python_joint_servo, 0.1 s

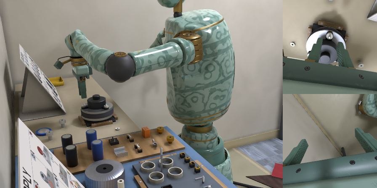R joints 57 22 123 126 83 131 -22, 35 -523 752, -2 -1 -100, 0 100 -1, 110. L joints 97 44 -77 103 133 -125 -57, 515 215 941, -1 0 -100, 37 -93 -1, 34. Torso joints 237. Base. Camera 269 1375 1328, 1 -95 -32, -100 0 -3
right.servo_j([1.001, 0.379, 2.143, 2.203, 1.452, 2.281, -0.388])
right.gripper.move(0.110)
left.servo_j([1.701, 0.770, -1.344, 1.789, 2.321, -2.188, -0.987])
left.gripper.move(0.034)
torso.move(0.237)
base.move(0.000, 0.000, 0.000)

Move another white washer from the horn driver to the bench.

right.servo_j([1.001, 0.379, 2.143, 2.202, 1.452, 2.281, -0.387])
left.servo_j([1.696, 0.772, -1.340, 1.794, 2.309, -2.183, -0.990])
